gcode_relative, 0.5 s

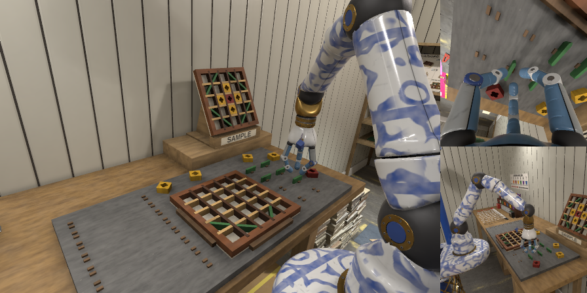R 467 -205 69, -1 2 -100, 99 13 -1, 24, tips 0 -20 147, 17 10 146, -17 10 146. Base. Camera -33 403 452, 78 -48 -39, -51 -86 4

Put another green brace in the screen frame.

G91 G1 X2.3 Y-6.3 Z-11.0 A-0.3 B-0.3 C2.0 S24.2
